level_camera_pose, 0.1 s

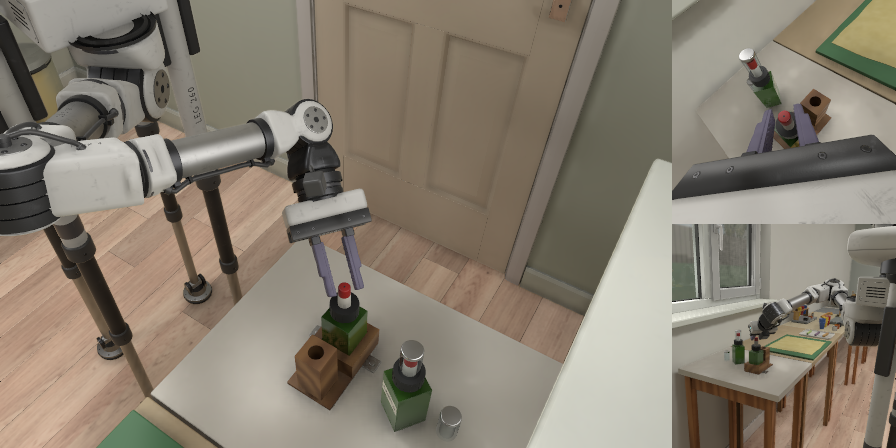R 4 619 481, 25 63 -74, -95 1 -31, 28. Base. Camera 780, -1 72 69, 100 1 0
R501655370525563426405501469028 B500500500

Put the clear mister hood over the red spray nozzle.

R501653370524563426405501469036
